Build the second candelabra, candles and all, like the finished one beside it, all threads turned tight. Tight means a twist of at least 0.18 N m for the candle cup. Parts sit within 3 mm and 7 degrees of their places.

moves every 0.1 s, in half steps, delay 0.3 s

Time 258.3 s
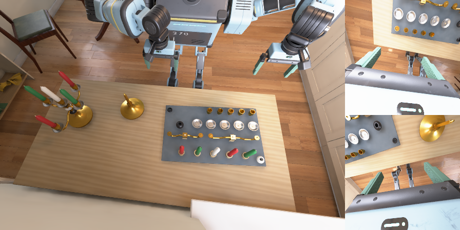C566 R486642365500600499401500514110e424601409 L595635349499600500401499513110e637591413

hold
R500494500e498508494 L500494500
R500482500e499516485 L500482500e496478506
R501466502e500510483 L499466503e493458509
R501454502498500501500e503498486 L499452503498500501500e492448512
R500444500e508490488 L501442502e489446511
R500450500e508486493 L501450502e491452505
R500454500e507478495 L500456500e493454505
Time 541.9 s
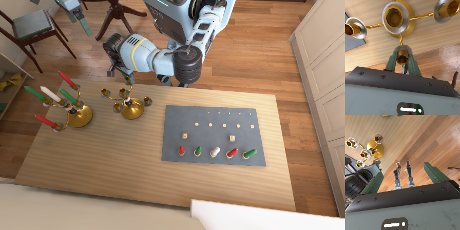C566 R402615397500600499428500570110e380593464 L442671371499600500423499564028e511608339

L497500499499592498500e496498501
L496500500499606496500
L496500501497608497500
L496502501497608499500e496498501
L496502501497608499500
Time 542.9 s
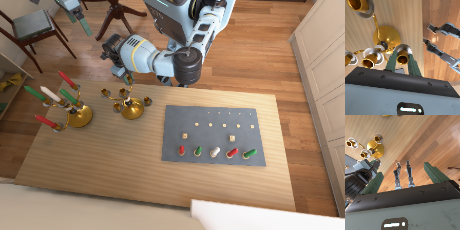C566 R402615397500600499428500570110e380593464 L442671371500600501568499573028e511609339

L497502503499610498500e498500501
L499502503499610498500
L499502503499604498500
L499502503499578498500
L499502503499552498500
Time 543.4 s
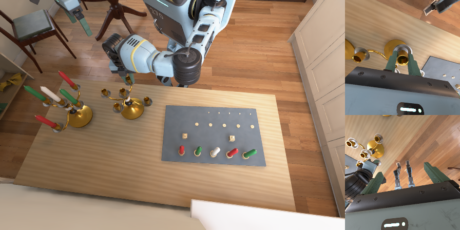C566 R402615397500600499428500570110e380593464 L442671371500600500600500490028e510609339

L499502503499538498500e496494501
L499502503499536498500
L499502503499536498500
L501502502499540498500
L501502502499566496500
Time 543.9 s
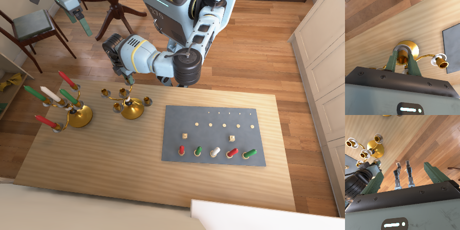C566 R402615397500600499428500570110e380593464 L441671371499600500570501429028e511609339

L501502502499594496500
L501502502499606496500e494496502
L501502502499600496500
L501502502497562497500
L500502500497524499500
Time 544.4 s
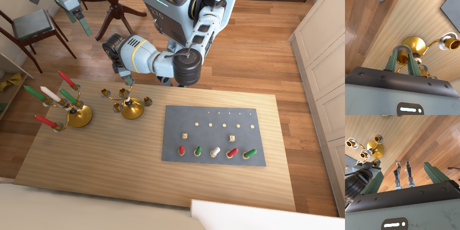C566 R402615397500600499428500570110e380593464 L441672371499600501515501401028e511610339

hold
hold
L500500500497454499510
L500500500498408501509e496496501
L500500500498392501500
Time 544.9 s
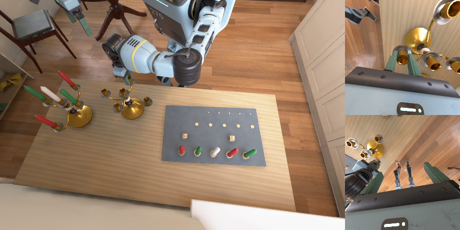C566 R402615397500600499428500570110e380593464 L441672371500600501476501403028e511610339

L500500500501392502500
L500500500501390502500e499496503
L500500500501390502500
L500500500501392502500
L500504500501392502500e498498501
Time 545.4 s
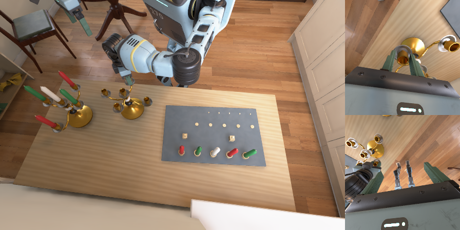C566 R402615398500600499428500570110e380593464 L441672371500600500548500412037e510610339

L500498500501392502500
L500498500501392502500
L500500500500392500500e498498501
L500500500500392500500
L500500500501392502500e500494500
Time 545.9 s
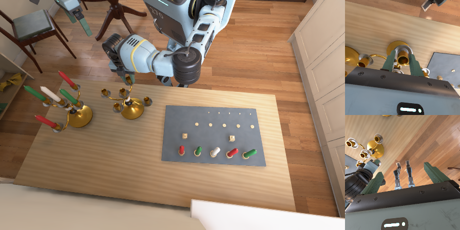C566 R402615397500600499428500570110e380592464 L441672371500600500600500505037e511610339

L500502500501390502500
L500500500501390502500
L500500500501392502500e500496500
L500500500501392502500
L500500500501392502500
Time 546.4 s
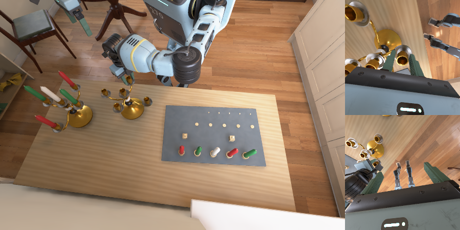C566 R402615397500600499428500570110e380592464 L441672371500600500557500582037e510609339

L500500500501392502500e498496501
L500500500501392502500
L500500500501392502500
L500500500501390502500e498496501
L500500500501390502500
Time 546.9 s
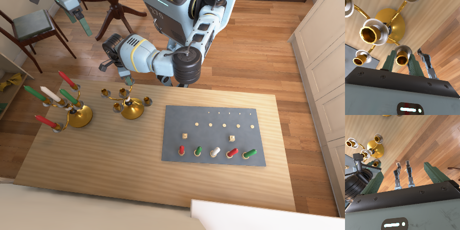C566 R402615397500600499428500570110e380593464 L441672371500600500451500587037e510608339

L500500500500392500500
L500500500500392500500e500496500
L500500500501392502500
L500500500501392502500e500494500
L500500500501398502500
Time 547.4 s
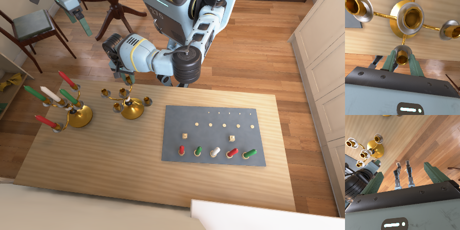C566 R402615397500600499428500570110e380593464 L441672371500600500401500514037e510608339

L500500500499436503500
hold
L500500500500496500500
hold
hold
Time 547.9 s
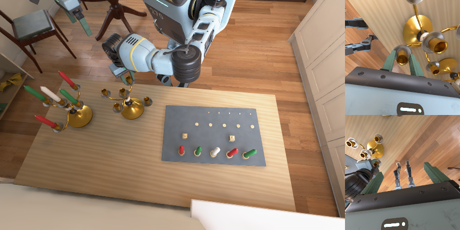C566 R402615397500600499428500570110e380593464 L441672371500600500426500433037e510607339

L501500502499546498481
L501500502499592498500e502502499
L500500500499608498500
L500500500499608498500e502502499
L499500498499610498500
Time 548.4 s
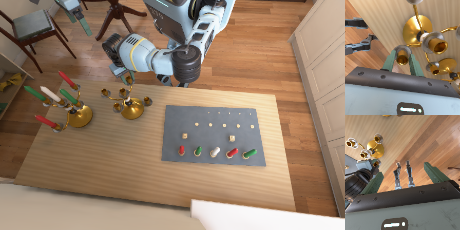C566 R402615397500600499428500570110e380593463 L441672371500600499414500450029e510607339

L499500498499610498500e500500500
L497500499499608496500
L497500499499608496500
L497500499499608496500e498498501
L497500499499610496500
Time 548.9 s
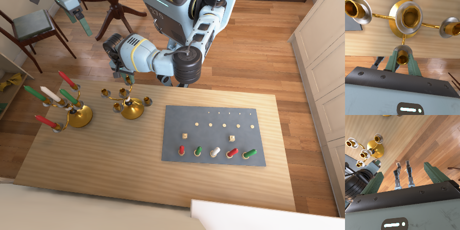C566 R402615397500600499428500570110e380593464 L442672371499600500412499547028e511608339

L497500499499610496500
L496500501497604499500e496500501
L496500501497578499500
L496500501497552499500
L496500501498538501500
